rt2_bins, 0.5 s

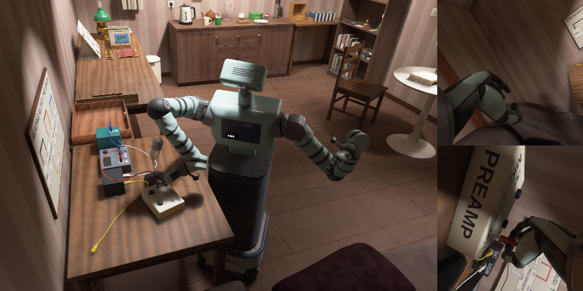R 428 -300 87, -16 -87 -46, 98 -19 0, 0, tips 14 31 90, 17 50 91, 6 38 53. L 379 382 263, 47 -46 -76, -79 17 -59, 15, tips 14 -20 91, 14 -59 92, 5 -37 62. Base. Camera 1414 208 998, -81 -20 -55, -26 96 4

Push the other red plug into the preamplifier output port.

0 128 126 126 128 128 128 255 130 136 122 129 121 122 128 128 128 128 128 128 128 128 128 206 128 128 128 128 128 128 128 128 128 128 128 128
